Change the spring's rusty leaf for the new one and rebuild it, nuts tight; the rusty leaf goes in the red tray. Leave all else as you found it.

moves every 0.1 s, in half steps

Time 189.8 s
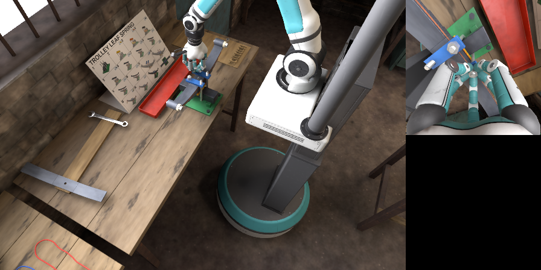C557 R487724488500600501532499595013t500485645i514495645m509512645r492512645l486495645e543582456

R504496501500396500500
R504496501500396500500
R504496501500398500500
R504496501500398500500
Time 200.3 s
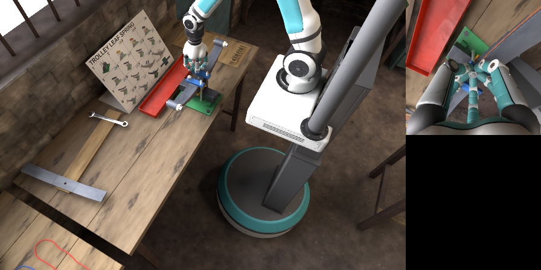C557 R487723488500600500573500431013t500485645i514496645m508512645r491512645l486496646e544582456

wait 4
R503498501500500500500
hold
hold
hold
R503496501500502500500t500506496i492501496m498493496r504495496l508503495
R505496502500504500500t500502499i498500499m499498499r501499499l502501499
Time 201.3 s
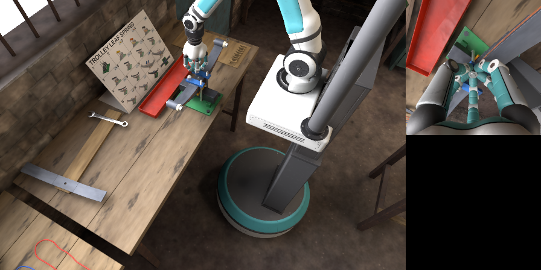C557 R487723488500600500572500431013t500485645i515496645m508512645r492512645l486496646e544582456

R505496502500504500500t500499500i501500500m500501500r499500500l499500500
R503496503500504500500r499500500
R503496503500504500500t500499500i501500500m501501500r499500500
R503498501500510500500r500501500l500499500
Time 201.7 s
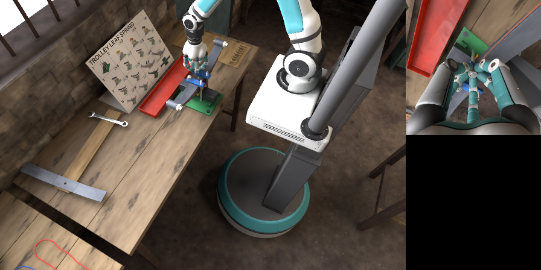C557 R487723488500600500570500429017t500483646i516496645m509514645r490513646l484496646e544582456

R503498501501546502500t500496500i504499500m503503500r498503500l497498500
R503498501501584502500i503499500r498503499l497498499
R504498501500600500500i502499500m502502500l497498499
R504498499500602500500t500498500i501499500r499502500l497499500
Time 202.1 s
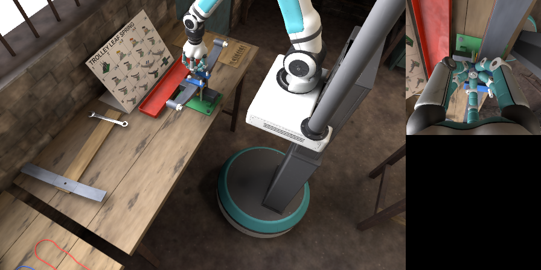C557 R487723488500600500525500403024t500480646i519495645m511516645r488516645l481494645e544582456

R502498499500602500500t500498500i502499501m501502501r499502501
R502498499498602501500i503499501m502502501l498500501
R503500501498602501500r499502501
R503498501500604500500t500499501i502499501r499501501
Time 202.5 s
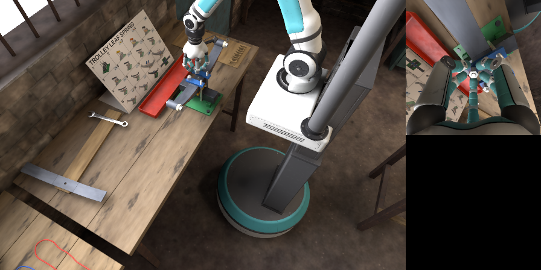C557 R487723488499600500449500414028t500478646i521494646m513518646r487518646l479493646e544582456

R503498501500604500500m501501501r499501501
R504498499500602500500
R504498499500602500500
R503498501500602500500
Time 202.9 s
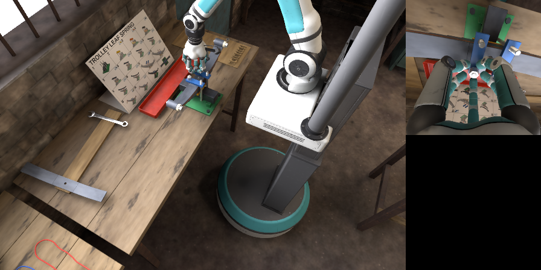C557 R487723488500600500403500475030t500477647i522493646m514519647r487519647l479493646e544582456

R503500501498602501500
R503500501498604501500
R503498501500604500500l499499500
R502498499500602500500
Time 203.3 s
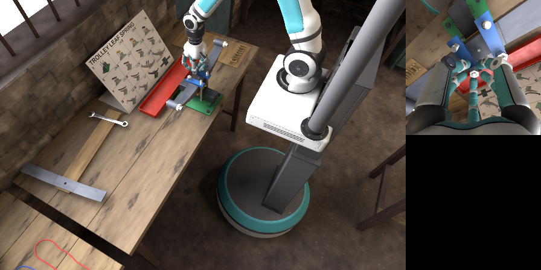C557 R487723488500600500414500551030t500477647i522493646m514519647r487519647l479493646e544582456

R502498499500602500500
R503498501500602500500
R503498501500602500500
R503498501500604500500
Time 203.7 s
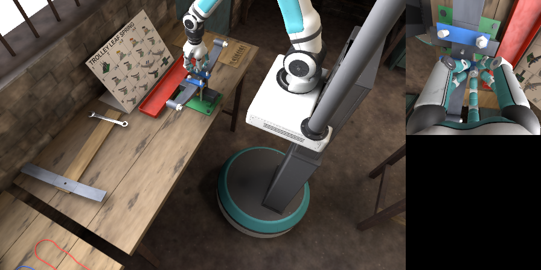C557 R487723488500600500475500597030t500477647i522493646m514519647r487519647l478492646e544582456

R502498499500604500500
R502498499501602502500
R503498501501602502500
R503498501500602500500
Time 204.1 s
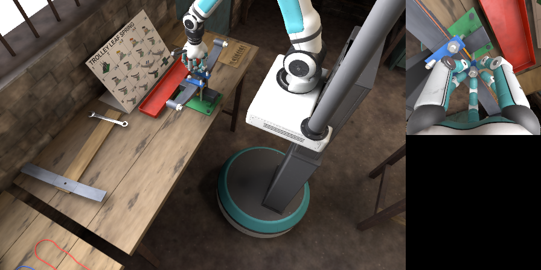C557 R487723488500600500551500586030t500477647i522493646m514519647r487519647l478492646e544582456

R503498501500602500500
R502498499500604500500
R504498499500598500500
R503500501500586500500
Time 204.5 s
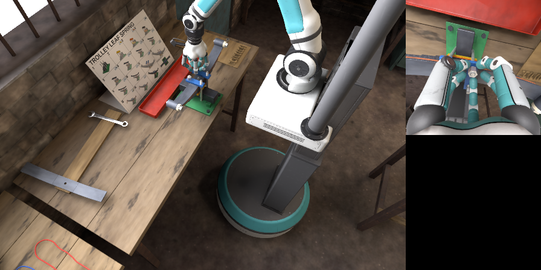C557 R487723488500600500597500526030t500477647i522493646m514519647r487519647l478492646e544582456

R503500501501558502500
R503498501501526502500
R504498499500506500500
hold
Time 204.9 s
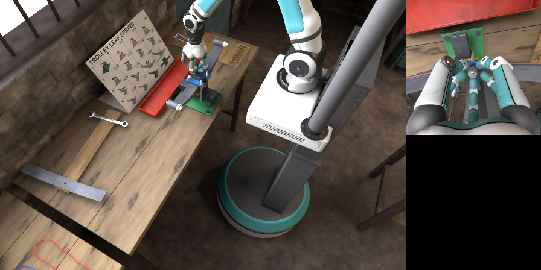C557 R487723488500600500600500499030t500477647i522493646m514519647r487519647l478492646e544582456

R503498501
hold
Rt500503500i499500500m498498500r501498500l501501500
R502498499500498500500t500506500i496501500m497496500r503496500l504502500
Rm497496500r503496500
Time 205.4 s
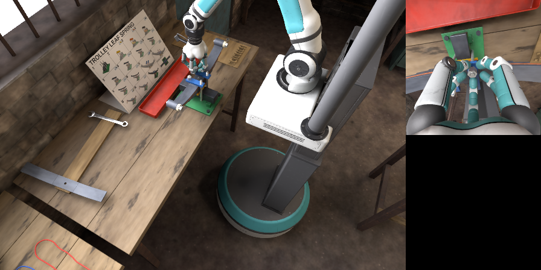C557 R487723488500600500600500500026t500480647i521493646m513517647r487517647l479493646e544582456

R503498501500496500500t500506500i496501500m497495500r503496500l504501500
Ri496501500m497496500r503496500l505501500
R503500501500498500500t500501499i496502500l505501500
R504500499500496500500t500504497i497501498m497497497r502497497l504501498
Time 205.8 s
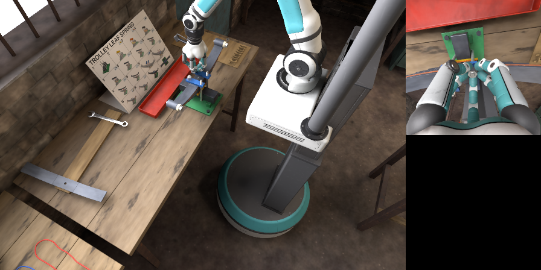C557 R487723488500600500600500502016t500483648i516495647m509513647r491513647l483494647e544582456

Rt500508496i493502496m495493495r505494495l507502495
R503498501500488500500t500509495i492502494m495493494r505493494l508503494
R503496501500450500500t500508496i494502496m496494496r504494496
R504496501500414500500t500509495i493502496m496493495r505493495l508502495
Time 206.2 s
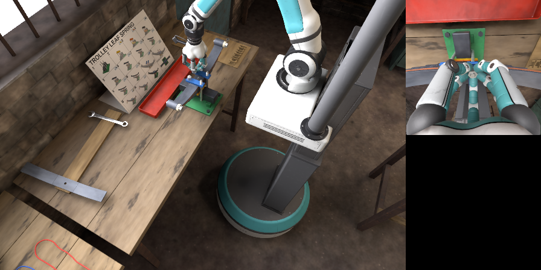C557 R487723488500600500598499520013t500484646i514496644m508511645r492512645l484495645e544582456

R504496501498400501500m495492495r505492495l509502495
R504496501498396501500t500511494i491502495m494491494r506491494l511503494
R504496501500396500500
R504494501500396500500
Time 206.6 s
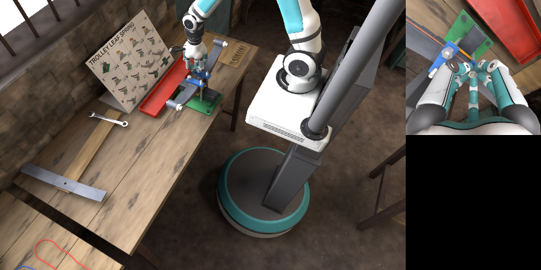C557 R487723488500600500556500583013t500484646i514496644m508511645r492512645l485495645e544582456

R504494501500396500500i490503494l511502494
R504494501500396500500
R504494501500396500500
R505494502500398500500
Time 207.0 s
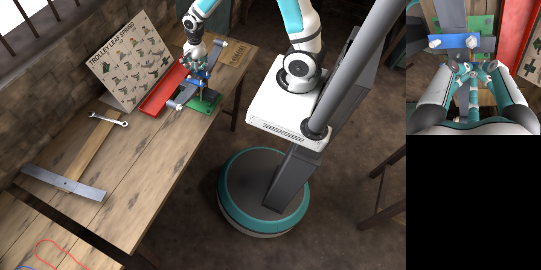C557 R487723488500600500480500598013t500484646i514496644m508511645r492512645l485495645e544582456

R505494502500398500500
R505494502500396500500
R505494502500396500500
R505494502500396500500t500511494i490502494m493490493
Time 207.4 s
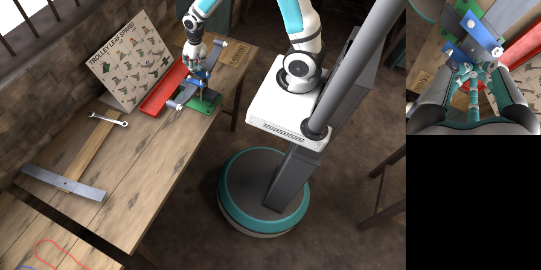C557 R487723488500600500416500555013t500484646i514496644m508511645r492512645l485496645e544582456

R505494502500396500500
R505494502500398500500
R505498502500398500500
R505498502500396500500
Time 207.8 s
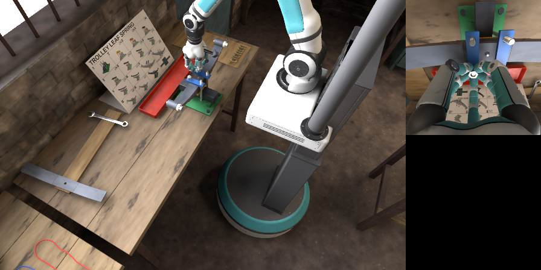C557 R487722488500600500402500479013t500485646i514496644m508511645r492512645l485496645e544582456

R505498502500396500500r504490495l511500494
R505498502500396500500
R505498502500396500500
R503498503500398500500
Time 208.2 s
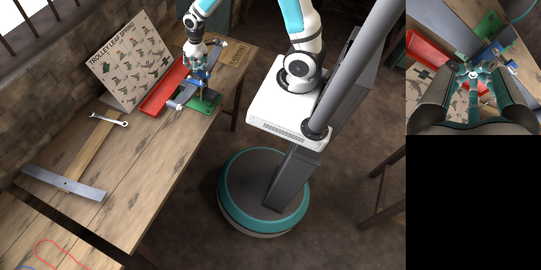C557 R487722488500600499446499416013t500485646i513496644m508511645r492512645l485496645e544582456

R503498503500398500500
R503498501501396502500
R503496501501396502500
R503496501500398500500
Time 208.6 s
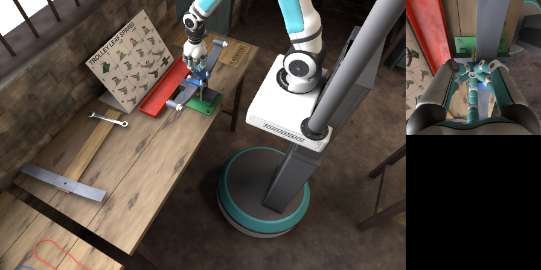C557 R487722488500600499522500402013t500485646i513496644m507511645r492512645l485495645e545581456

R503498501500404500500
R503498501501414502500
R503498501501444502500
R503498501500478500500i491501495m495490493l512501493
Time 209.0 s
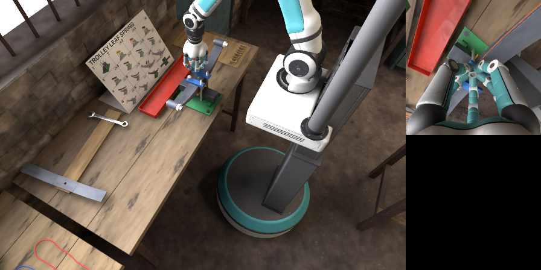C557 R487722488500600500574500432013t500485646i513496644m507511645r492512645l485495645e545581456

hold
hold
R503488501
R503478501
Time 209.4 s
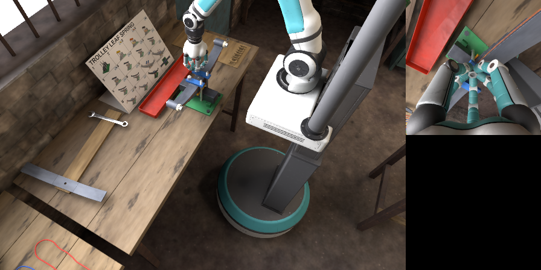C557 R487721488500600500575500434012t500485646i513496644m508511644r492511645l485495645e545581455

R503476501
R503478501
R503486501
hold
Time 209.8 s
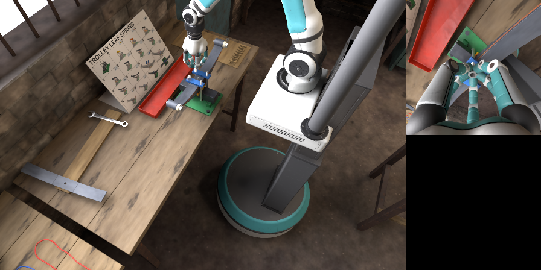C557 R487717488500600500575500434012t500484646i513496644m508510644r492511645l485495645e547580454

hold
R504480501
R506462506500508500500t500512494i491502496m495491495l513500494
R517452530500536500500
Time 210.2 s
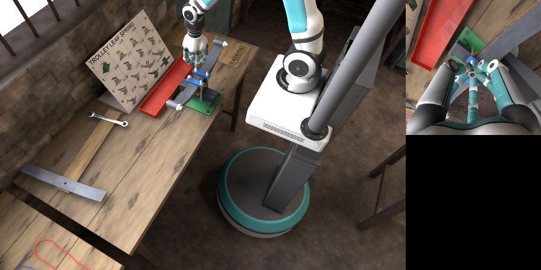C557 R487713489500600500573500432012t500484646i513496644m508510644r492511645l485495645e550578453

R526454559500566500500
R533466578500586500500
R537482585500596500500
R540492586500600500500
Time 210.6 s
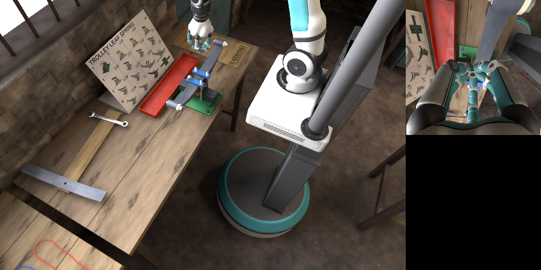C557 R494706504499600499521500402012t500484647i513496645m508510645r492511645l485495645e555577456

R540496586502600499500
R538498586501598497500
R537498585499598498500
R539498584500600500500
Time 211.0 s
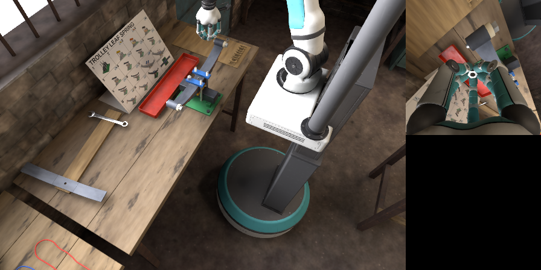C557 R502706523500600499448499415012t500484647i513496645m508510645r492511645l485495645e555580464

R539498584502600499500
R539498584502600499500
R537502585502600499500
R537510585500598500500t500513492r504492495l513500492
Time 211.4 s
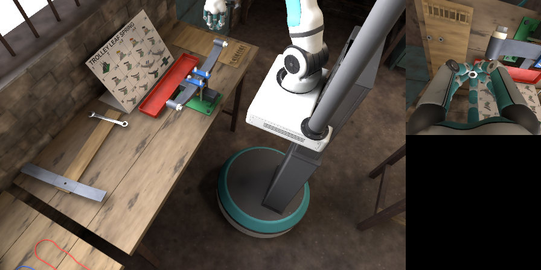C557 R510706542500600500403500475012t500484647i513496645m508510645r492511645l485495645e556584473

R537522585500596500500
R535546577502590499500
R530570562502576499500
R520588540502550499500
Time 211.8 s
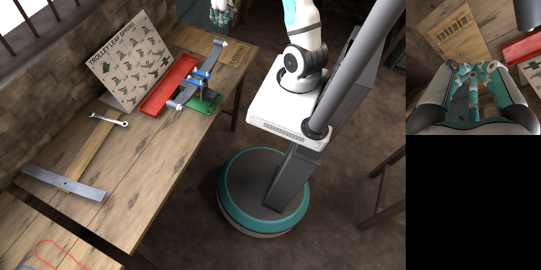C557 R518716559500600500409500541012t500484646i513496645m508511645r492511645l485495645e555593486

R511600520502526499500
R504604505500510500500
R502604499
R499602498503500501500
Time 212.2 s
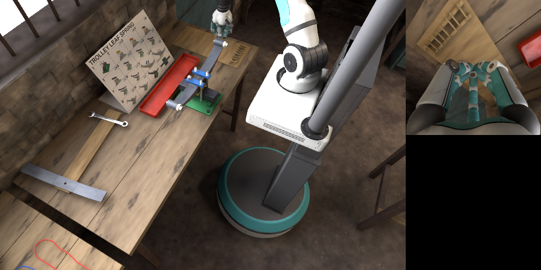C557 R519739562500600499415501552012t500484646i513496645m508511645r492511645l485495645e551605497

R501594496
R501574496i490501494l513500493
R501552497
R501536497
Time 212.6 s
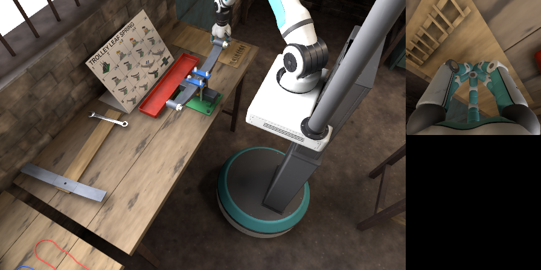C557 R519756562500600500415500552012t500485646i513496644m508511645r492511645l485495645e548615503

R501524497
R501512497
hold
hold
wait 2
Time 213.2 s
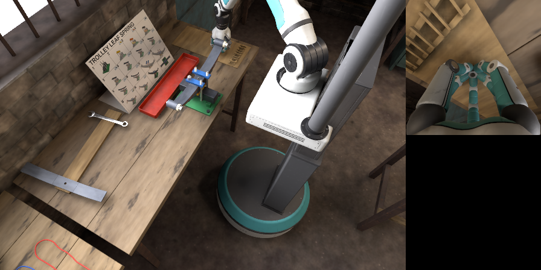C557 R519760562500600500415500552012t500485646i513496644m508511645r492511645l485495645e547618505

R499498496
hold
hold
R501496497
hold
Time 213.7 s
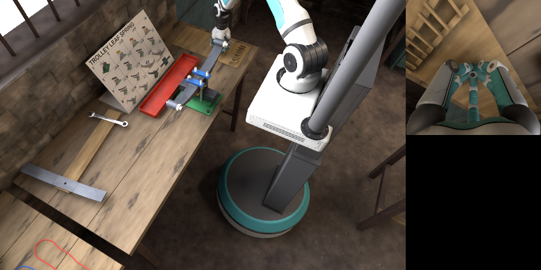C557 R519760562500600500415500552012t500485646i513496644m508511645r492511645l485495645e547618504

hold
R501498497500502500500t500507496i495501497m498495497r502496498l507500497
Rt500499500i499500500m500499500r500499500l501500500
R501498497500502500500i501500500m500501500r500501500l499500500
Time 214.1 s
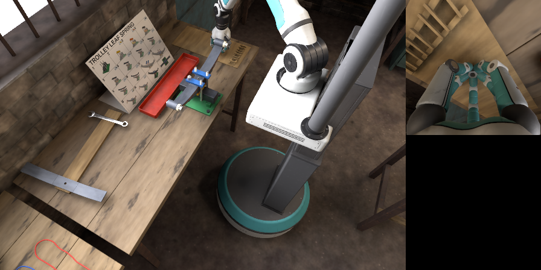C557 R519760561500600500415500553014t500483647i514496645m508511645r491512645l484495645e547617504

R500498500500504500500m501501500r499501500
Rt500500499i501500499l500500499
R501498497t500499499m501501499r499501499l499499499
Rt500495500i505498500m503504500r497504500l495498500
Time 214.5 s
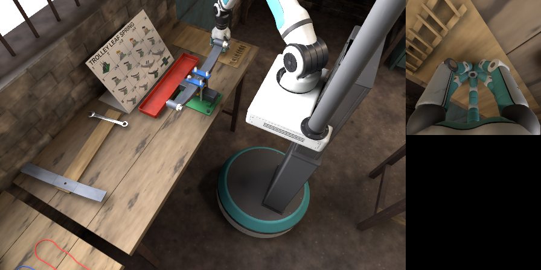C557 R519760562500600500416500554017t500482646i515495644m509512645r491513645l483495645e547618504

Rt500492500i507497501m505506501r496506501l492497501
Rt500494500m504506501
R502494499t500500501i502499502m502503501r499502501l499500501
R502480499t500503501l502501501
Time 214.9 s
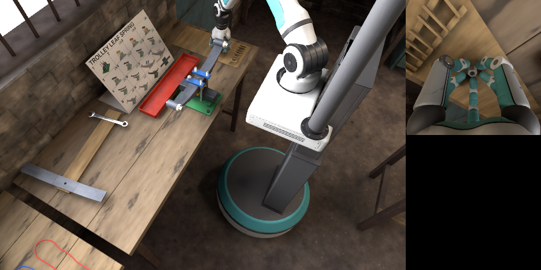C557 R519760561500600500416500554030t500475646i521493645m513518646r487518646l476492646e547617504

R501460497t500503500
R501434497
R501412497l501500500
R501398497
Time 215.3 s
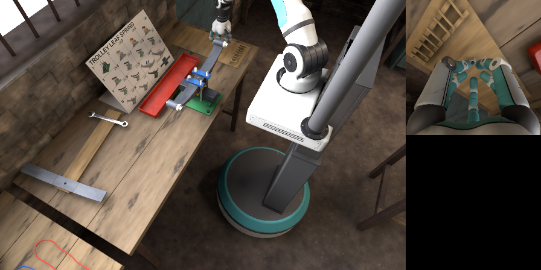C557 R519746562500600500416500554028t500479646i520493647m513518646r488518646l479493647e550608499

R501394497
R499392496500502500500i501500500
R497392492500506500500
R492396477498518501500
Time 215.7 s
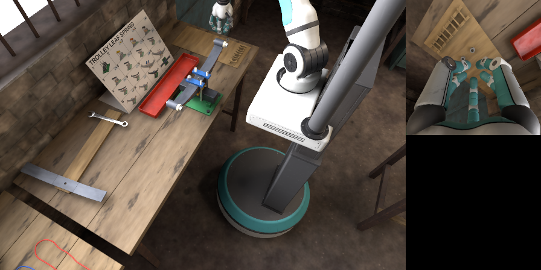C557 R518723561500600501417499556028t500479646i521493647m513518646r488518646l479493647e554596490

R484406459497536499500
R474426435499556498500
R465448417500572500500
R462472407500580500500
